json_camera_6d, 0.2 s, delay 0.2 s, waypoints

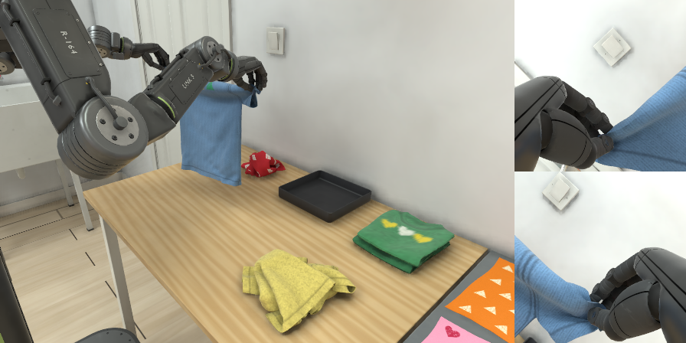R -14 -203 890, 34 55 76, 47 -80 37, 0, tips 12 38 102, 18 49 105, 3 50 105, -10 43 102, -24 45 92. L -293 -327 1163, 50 62 61, -70 70 -14, 0, tips 12 -38 102, 19 -48 105, 3 -46 104, -10 -42 102, -24 -44 92. Base. Camera 1311, -1 -91 -42
{"right": {"position": [-0.014, -0.203, 0.890], "rotation": [-0.814, -0.235, 0.531, 0.472, -0.800, 0.371], "gripper": 0.000, "thumb": [0.012, 0.038, 0.102], "index": [0.018, 0.049, 0.105], "middle": [0.003, 0.050, 0.105], "ring": [-0.010, 0.043, 0.102], "little": [-0.024, 0.045, 0.092]}, "left": {"position": [-0.293, -0.327, 1.163], "rotation": [0.510, 0.355, -0.784, -0.701, 0.700, -0.140], "gripper": 0.000, "thumb": [0.012, -0.038, 0.102], "index": [0.019, -0.048, 0.105], "middle": [0.003, -0.046, 0.104], "ring": [-0.010, -0.042, 0.102], "little": [-0.024, -0.044, 0.092]}, "base": [0.000, 0.000, 0.000]}

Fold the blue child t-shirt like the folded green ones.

{"right": {"position": [0.019, -0.213, 0.919], "rotation": [-0.814, -0.235, 0.531, 0.471, -0.801, 0.369], "gripper": 0.000, "thumb": [0.015, 0.054, 0.094], "index": [0.017, 0.037, 0.101], "middle": [0.004, 0.044, 0.102], "ring": [-0.010, 0.044, 0.102], "little": [-0.024, 0.045, 0.092]}, "left": {"position": [-0.261, -0.338, 1.192], "rotation": [0.509, 0.356, -0.784, -0.700, 0.701, -0.137], "gripper": 0.000, "thumb": [0.015, -0.054, 0.095], "index": [0.017, -0.036, 0.100], "middle": [0.004, -0.042, 0.103], "ring": [-0.010, -0.044, 0.102], "little": [-0.023, -0.045, 0.092]}, "base": [0.000, 0.001, 0.000]}
